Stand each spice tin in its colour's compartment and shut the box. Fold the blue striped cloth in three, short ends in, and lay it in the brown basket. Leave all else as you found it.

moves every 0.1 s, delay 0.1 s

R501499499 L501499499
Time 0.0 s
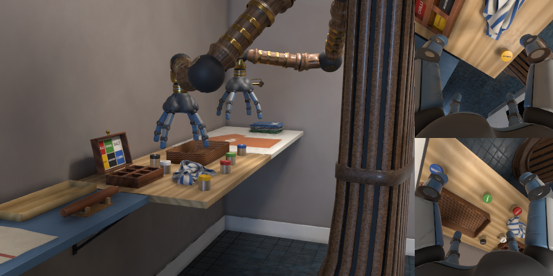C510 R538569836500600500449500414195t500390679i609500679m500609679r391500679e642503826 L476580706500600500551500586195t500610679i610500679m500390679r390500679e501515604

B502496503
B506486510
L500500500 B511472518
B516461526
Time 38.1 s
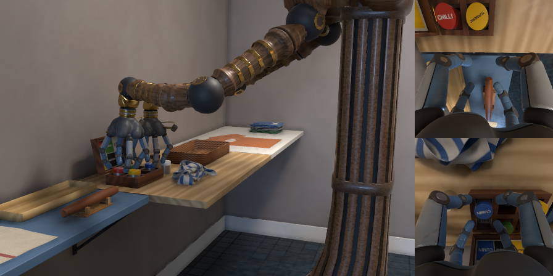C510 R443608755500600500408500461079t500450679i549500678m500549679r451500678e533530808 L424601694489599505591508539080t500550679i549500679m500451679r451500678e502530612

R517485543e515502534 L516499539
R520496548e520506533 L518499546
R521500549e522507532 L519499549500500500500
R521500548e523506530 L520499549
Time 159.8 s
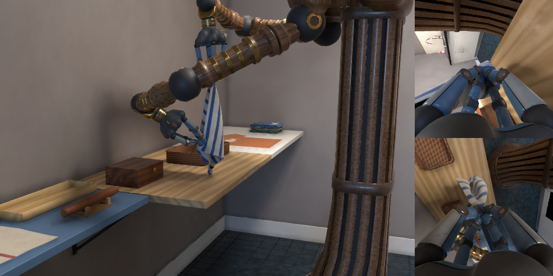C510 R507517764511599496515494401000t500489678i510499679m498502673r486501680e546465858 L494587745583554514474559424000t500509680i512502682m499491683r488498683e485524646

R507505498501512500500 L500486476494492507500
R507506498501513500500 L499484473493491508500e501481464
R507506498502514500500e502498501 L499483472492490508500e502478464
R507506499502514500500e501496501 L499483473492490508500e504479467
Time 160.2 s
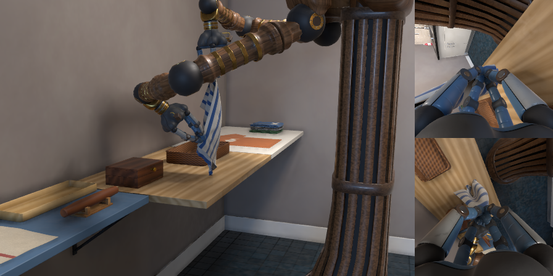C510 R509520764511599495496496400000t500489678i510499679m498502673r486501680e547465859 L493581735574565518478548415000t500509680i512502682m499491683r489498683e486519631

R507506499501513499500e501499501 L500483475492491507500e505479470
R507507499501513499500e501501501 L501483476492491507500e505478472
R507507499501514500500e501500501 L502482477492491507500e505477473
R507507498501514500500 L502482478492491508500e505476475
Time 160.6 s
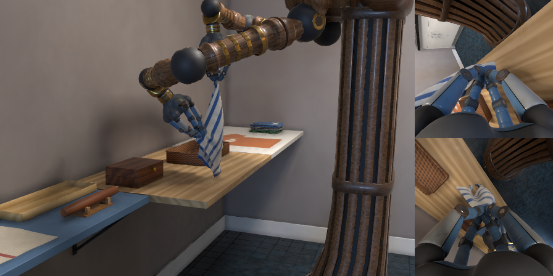C510 R511523763511599496476498403000t500489678i510499679m498502673r486501680e548463859 L493574723563575520487535407000t500509680i512502682m499491683r489498683e489509616

R508507499501514500500 L503481479492491508500e505475478
R508507499501513500500 L503481481493490507500e506474479
R508507499502513500500 L504481482493490507500
R508507499502514499500 L504481483492491508500
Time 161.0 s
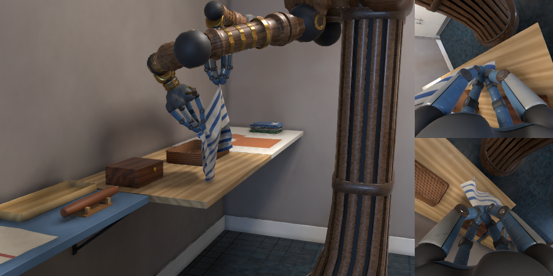C510 R514526762510599496456500410000t500489678i510499679m498502673r486501680e549463860 L493567714550584519498524403000t500509680i512502682m499491683r489499683e492497604

R508507499501514499500 L505480484492491508500
R508507499501514500500 L506479486492491507500
R508508499501514500500 L507479487492491507500
R508508499501513500500 L507479488492491508500
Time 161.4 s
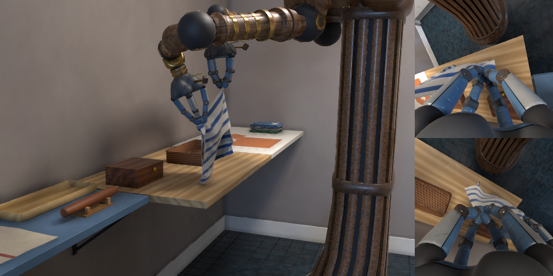C510 R517530761510599496437503422000t500489678i510499679m498502673r486501680e549463860 L494559707537592515509512401000t500509680i512502682m499491683r489499683e495485597

R508508499501513500500e500500499 L507478489492490508500e501468495
R508508498501514500500e500496499 L507478489492490507500e502467499
R509508498501514500500e500499500 L508478490492491507500e501468500
R509508499501514499500 L508478490492491507500e500469503
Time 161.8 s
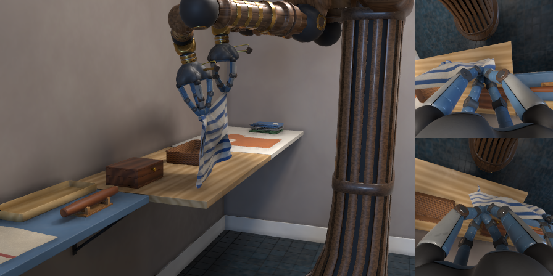C510 R519534760509599496422505437000t500489678i510499679m498502673r486501680e550462860 L496550701524597508524502403000t500509680i511502682m499491683r489499683e496471594

R508508499501513499500 L507479490492491508500e501469502
R508507499501513500500 L507480490493491508500e502470505
R507506499501511500500 L507483492494492506500
R506504499501508500500 L505487494495494504500
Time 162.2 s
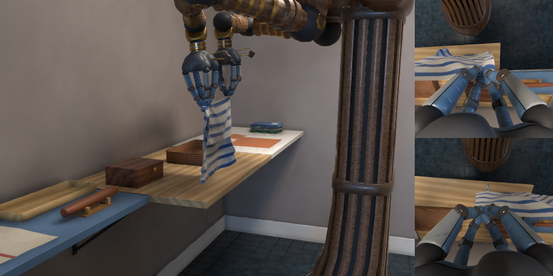C510 R522537759509599496411506454000t500489678i510499679m498502673r486501680e550463860 L498541696512599499537495407000t500509680i511502682m499491683r489499683e498457594

R504502500 L503493497
R501500501500501500500
hold
hold
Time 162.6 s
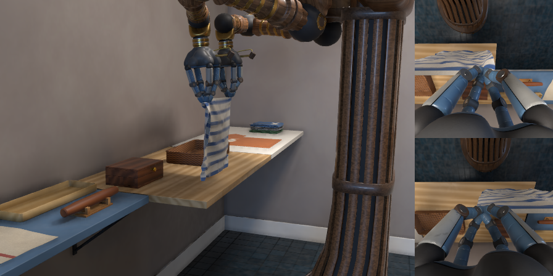C510 R523538759509599496409507459000t500489678i510499679m498502673r486501680e549463860 L499539695509600497541493409000t500509680i511502682m499491683r489499683e498452595

hold
hold
hold
hold
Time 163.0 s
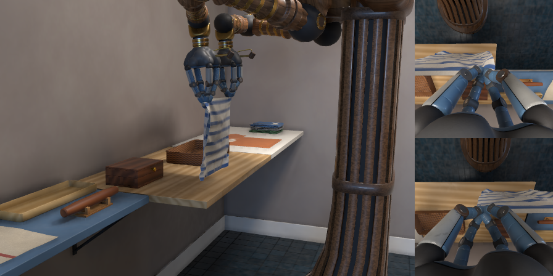C510 R523538759509599496409507459000t500489678i510499679m498502673r486501680e549463860 L499539695509599497540493409000t500509680i511502682m499491683r489499683e498452595

hold
hold
hold
hold
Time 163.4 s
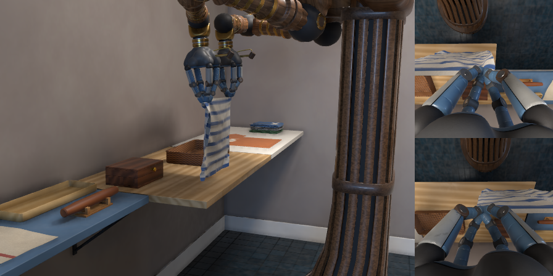C510 R523538759509599496409507459000t500489678i510499679m498502673r486501680e549463860 L499539695510599497540493409000t500509680i511502682m499491683r489499683e498452595

hold
hold
hold
hold
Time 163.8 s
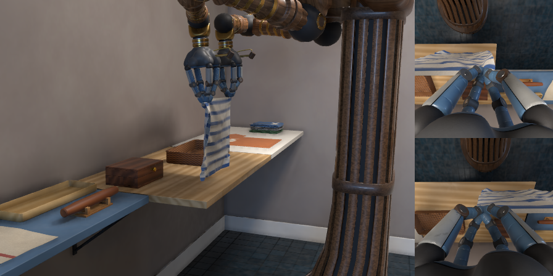C510 R523538759509599496409507459000t500489678i510499679m498502673r486501680e549463860 L499539695510599497540493409000t500509680i511502682m499491683r489499683e498452595

hold
hold
hold
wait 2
R508511502 L506510499
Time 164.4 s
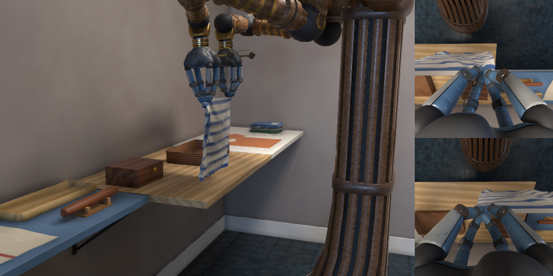C510 R523538759509599496409507459000t500489678i510499679m498502673r486501680e549463860 L499539695510599497540493409000t500509680i511502682m499491683r489499683e498452595

R511524504 L508523499
R501533508501500501500 L499533503500500501500
R487537511501500502500e502519503 L485537508500500502500e487522511
R476538513501500503500e501518501 L475538511501500503500e487522512
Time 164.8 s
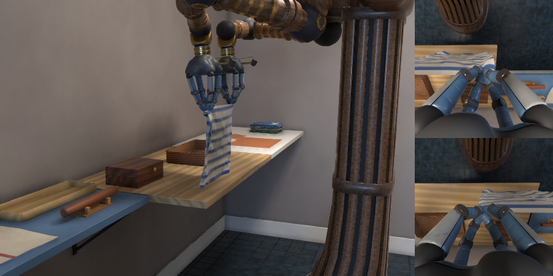C510 R525547761509600497409507459000t500489678i510499679m498502673r486501680e550469862 L500548695509600497540493409000t500509680i511502682m499491684r489499683e496458595

R469536514501500503500e499518499 L469535513501500503500e487524513
R467534514501500503500e498517498 L466533514501500503500e487524514
R466532514501500503500e497515497 L465531513501500504500e488521515
R465528514501500503500 L466528513501500504500e488519517
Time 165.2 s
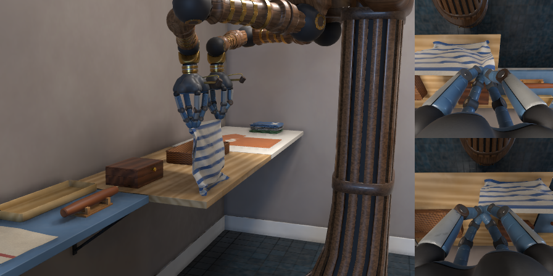C510 R511564766506600498409505459000t500489678i510499679m498502673r486501680e550476861 L486564701507600498540495409000t500509680i511502682m499491684r489499683e491468601

R466526515501500503500e497507498 L466526514501500503500e488518518
R466525515500500503500e496516495 L465524514501499503500e490518519
R465523515501500503500e495519493 L465523515e489518519
R465523514501500503500e493515491 L465522514501500503500e490517519
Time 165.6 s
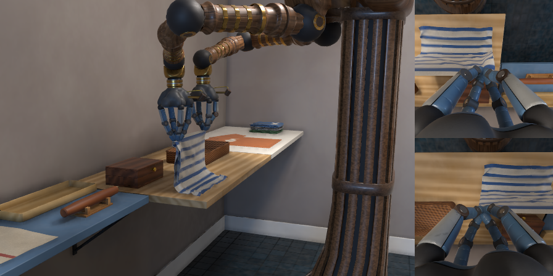C510 R496576772503600499409503459000t500489678i510499679m498502673r486501680e548482859 L471577706503600499541498409000t500509680i511502682m499491684r489499683e486476609

R467522513e493513491 L466521513e491517519
R473516511e494510492 L473516511e492513517
R481511508501500502500 L482511508501500502500e494508514
R491505505 L491504504e497506508
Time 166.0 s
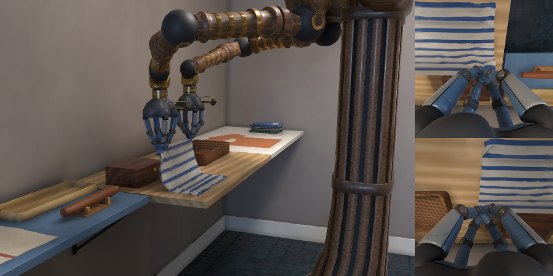C510 R481586778502600499409501459000t500489678i510499679m498502673r486501680e545488856 L456586712502600500541499409000t500509680i511502682m499491683r489499683e482483617

Le499503503
hold
hold
hold
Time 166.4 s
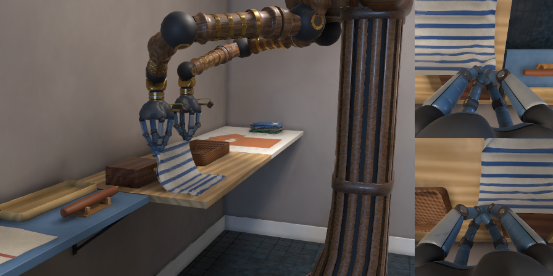C510 R479588779500600500409500459000t500489678i510499679m498502673r486501680e544488855 L454588713501600500541500409000t500509680i511502682m499491683r489499683e482483618

hold
R500499501
hold
R501499500
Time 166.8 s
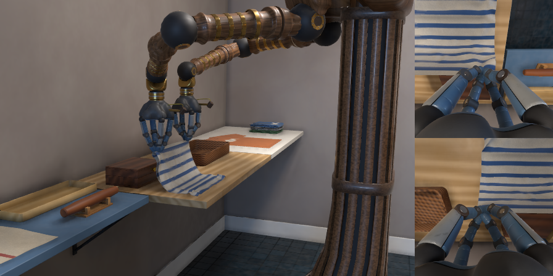C510 R478588779500600500409500459000t500489678i510499679m498502673r486501680e544488855 L454588713501600500541500409000t500509680i511502682m499491683r489499683e482484618

hold
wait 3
R503500500 L503500500
R513502497500501500500 L512502497
R523506493 L521505493
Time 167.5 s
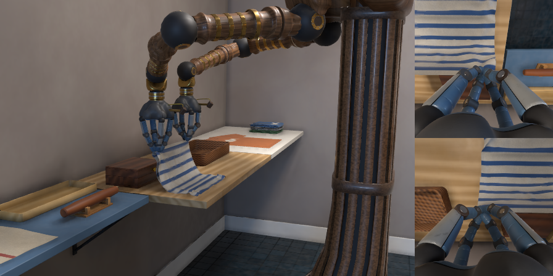C510 R479588779500600500409500459000t500489678i510499679m498502673r486501680e544488855 L454588713500600500541500409000t500509680i511502682m499491683r489499683e482484618

R527513491 L525512491500501501500
R527519491 L525519491
R525523491e504514500 L524523492e503513497
R522525492e502513499 L523524492
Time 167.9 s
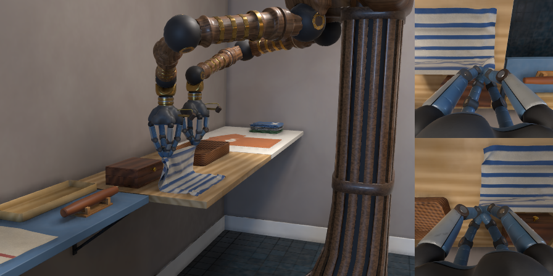C510 R489593775500600500409500459000t500489678i510499679m498502673r486501680e547493856 L463593709500600500540501408000t500509680i511502682m499491683r489499683e485487613

R523523492499500500500e503515499 L524523491
R526521491e505516500 L526521490
R529518490e505515500 L528518490
R530517489e504514499 L529517490
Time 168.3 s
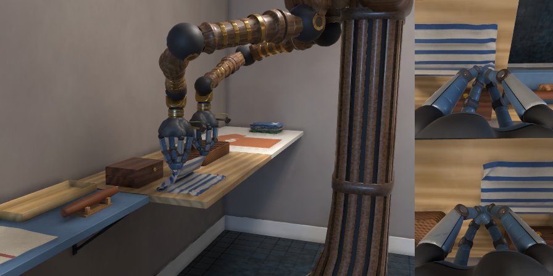C510 R499604771500600500409500460000t500489678i510499679m498502673r486501680e549499856 L473604705500600500540500408000t500509680i511502682m499491683r489499683e487493610

R528518490 L528517490
R525519491 L526519490
R524521492 L524521491
R522522493 L521522492
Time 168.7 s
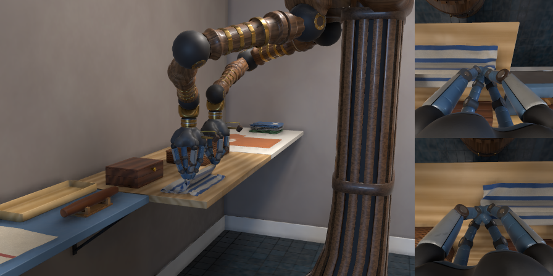C510 R510612766500600500409500460000t500489678i510499679m498502673r486501680e551505856 L485612701500600501540501408000t500509680i511502682m499491683r489499683e491499606

R519521493 L519520494
R515517495e500510495 L515516495
R510509498 L509509497
L504502499
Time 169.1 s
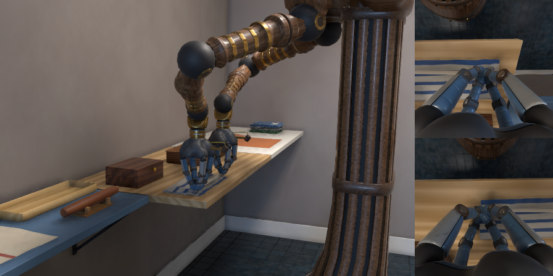C510 R518621763500600500409500460000t500489678i510499679m498502673r486501680e552512854 L493621698500600501540501408000t500509680i511502682m499491683r489499683e495505604

hold
hold
Rt500527481i459501467m502473477r541499467 Lt500469477i456498464m501550461r547501462
Rt500516487i473501478m502485487r528499478 Lt500481485i471498478m501535475r533501475
Rt500494497i501501493m502512500r501499493 Lt500505496i498498492m501504491r502501492
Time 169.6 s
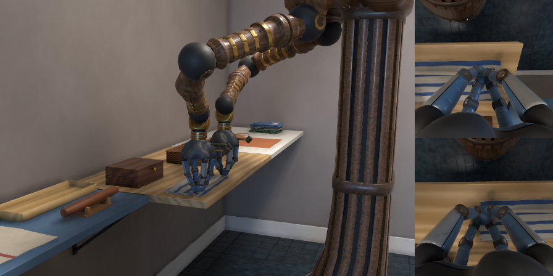C510 R519622763500600499409500460000t500489678i510499679m498502673r486501680e552512854 L494622698500600500540500408000t500509680i512502682m499491684r489499682e495506604

Rt500480501i522501500m502531506r481499500 Lt500525502i518498497m500479497r478501499
Rt500482501i523501501m502533508r478499501 Lt500524502i524497499m500473499r473500501
Rt500483503r482500503 Lt500520501i525498501m500472498r479500500
Rt500492501i509500501 Lt500507499i511500501m500488499r491500499
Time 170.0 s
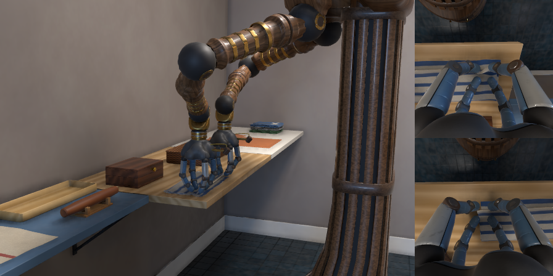C510 R519622763500600500409500460039t500471678i529500678m500530678r469500678e552512854 L494622698500600500540500408040t500531680i529500678m500471680r470500680e495506604

Rm500503501 Li502500501m500497499
R501497500 L501497500m500502501
R501485500 L501485500m500502500e495488502
R498473501 L499473501
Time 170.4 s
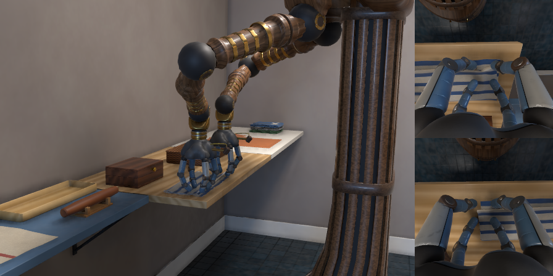C510 R519621763500600500409500460050t500465679i535500679m500535679r465500679e552512854 L494621697500600500540500408051t500535679i536500679m500465679r466500679e495506603

R485471502 L486471506
R470478503 L472477512
R458492505e485490489 L462491516499500499500
R454504505e485497486 L458504516
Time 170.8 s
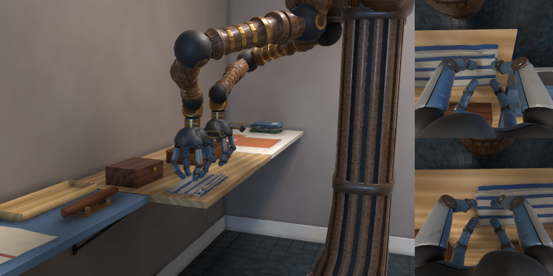C510 R510610764500600500409500460050t500465679i535500679m500535679r465500679e550506855 L485610701500600500540500408050t500535679i535500679m500465679r466500679e492498605

R461506504e488501487 L465507514
R474504503 L477504510
R489501502r501500500 L491501504
L499499501
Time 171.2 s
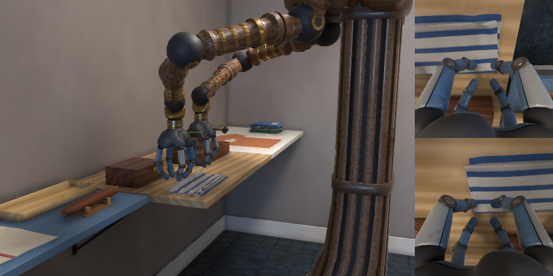C510 R494613766501600500408501460050t500465679i535500679m500535679r465500679e544505850 L471613706501600499540499408050t500535679i535500679m500465679r465500679e487498613

R502499500
hold
hold
hold
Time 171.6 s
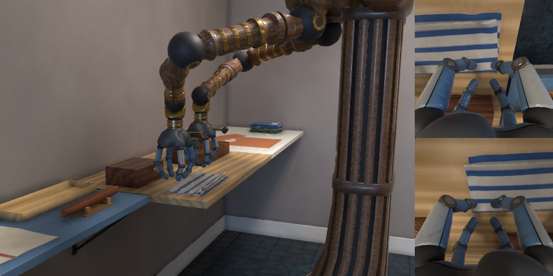C510 R494613766500600500409500460050t500465679i535500679m500535679r466500679e544505850 L471613706500600500540500408050t500535679i535500679m500465679r466500679e487498613

L501500501
hold
L501499501
hold
hold
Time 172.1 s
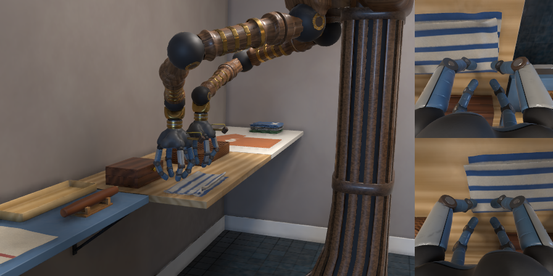C510 R494613766500600500409500460050t500465679i535500679m500535679r466500679e544505850 L471613706500600500540500408050t500535679i535500679m500465679r466500679e487498613

hold
R497508503500499500500 L500508502500498500500
R493517504501498500500 L499516503
R494520503 L499519503500498500500
R496517503500499501500 L499517502500498501500e499511509
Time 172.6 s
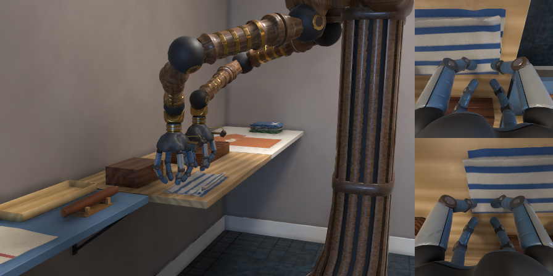C510 R492618767501600500409501458050t500465679i535500679m500535679r466500679e544507848 L470618707501600500542499409050t500535679i535500679m500465679r466500679e487501614

R498515503 L500515502
R501513501e499505496 L501512501
R502507500e498503496 L502507500
R501502500
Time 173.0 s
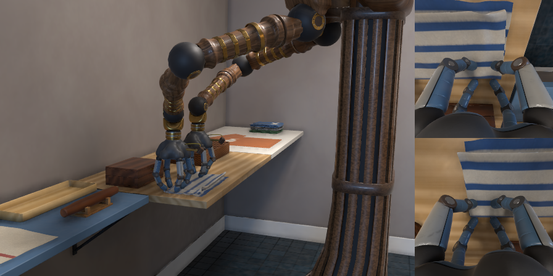C510 R491624767500600500410500457050t500466678i534500678m500535679r466500679e544510846 L470624707500600500543500410050t500535679i534500679m500465679r466500679e487505616

hold
hold
Rt500504501i496500501m500494500r505500500 Lt500496500i496501500m500505500r505500500
hold
Rt500504500i496500500m500494499r506500499 Lt500496500i496501500m500505500r505500500
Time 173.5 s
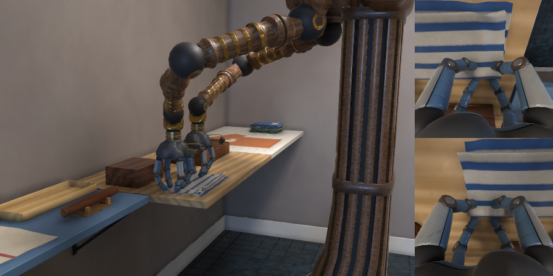C510 R491624767500600500410501457048t500467678i533500679m500534679r467500679e544510846 L470624707500600500543500410048t500534678i533499678m500466679r466500679e487505616

R500502501t500505500i494499500m500494500r506500500 Lt500496501i496501501m500505500r506500500
Rt500505500m500494500r505500500 Lt500496501m500505500r506500500
Rt500504500i494499500m500494500r505500500 Lt500496500i501501500m500505500r506500500
Rt500505500i499499499m500493499r506500499 L500503500t500494500m500505500r506500500
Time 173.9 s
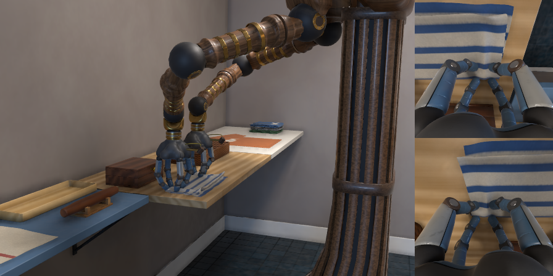C510 R491624767500600500410500457034t500473679i529501680m500527680r473500679e544510846 L470624707500600500543500410036t500528679i530499679m500473679r473500679e487505616

Rt500505500m500493499r506500499 Lm500505500r506500500
Rt500505500m500493499r506500500 Lt500499500m500506500r507500499
Rt500499500m500493499r506499500 Lt500502500m500506499r507501499
Rt500499500m499495499r506499499 Lm500507499r507501499
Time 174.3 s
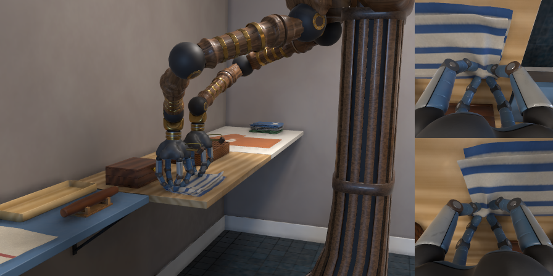C510 R491624767500600500410500457024t500478679i529500679m501522680r478501679e544510846 L470624707500600500543499410026t500523679i532500679m500477680r480499680e487506617

Rm499498499r507499499 Lm500507499r506501499
Rr507499499 Lm499507499r506501499
Rr507499499 Lm499501499r506500499
Rr507499499 Lr506500500
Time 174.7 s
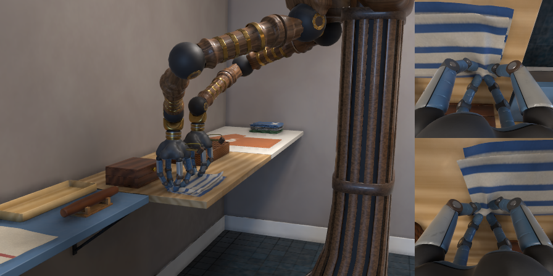C510 R491624767500600500410500457024t500478679i529500679m501521680r484501680e544510846 L470624708500600500543500410023t500525679i532501678m501482680r486500679e487506616

Rr507499499 Lr506500499
Rr507499499 Lr507500500
Rr507499501 Lt500495498i493500497m499510495r509501495
Rr507499501 Lt500485492i477500489m499525485r523501483
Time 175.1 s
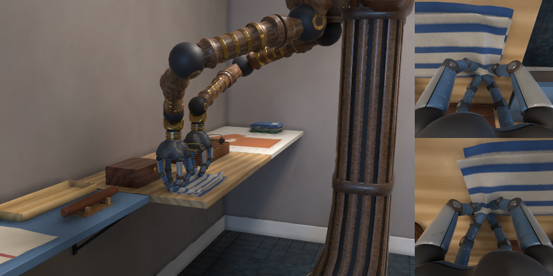C510 R491624767500600500410500457024t500478679i529500679m501521680r490501680e544510846 L470624707500600500543500410025t500525679i532500679m501480680r491499680e487506616

R502502501500499500500t500501500i499500499m499496498r507499499 Lt500475485i465500479m498538473r535500470
Rt500511494i483500492m499482490r517499486 Lt500474484i468500479m497538471r536500468
Rt500521488i469499483m500469480r531499473 Lt500476485i476500484r535499470
Rt500526483i462499475m499463472r537499464
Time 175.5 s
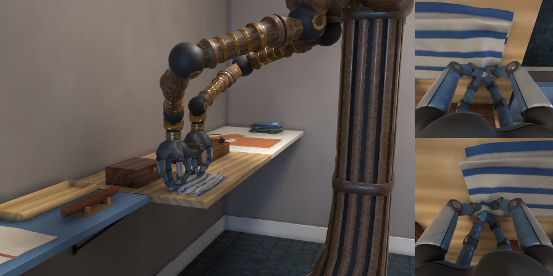C510 R491624767500600500410500457017t500479678i527501678m501516678r498501680e544510846 L470624707500600500543500410014t500520677i516500671m503486677r495500677e487506616

Ri468498478r536499467
Rr535499468
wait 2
R502489503i471498480 L502490502
R504477506 L504478507
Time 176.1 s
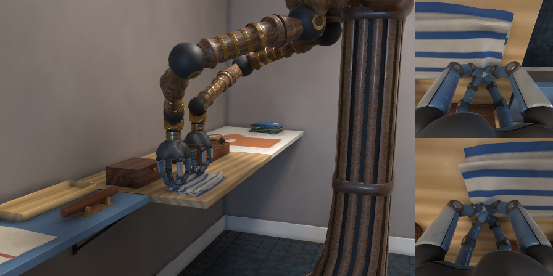C510 R491624767500600500410500457013t500482677i519502674m501514676r498501677e544511846 L470624708500600500543500410012t500519676i516500671m503487676r495499677e487506616

R506471513500501500500 L506471513m497534474r535502470
R510470520500502500500e509480519 L508469520500501500500t500479486e489485515
R514471528e514478523 L510471528500502500500
R516475533500501499500e520479527 L511475534
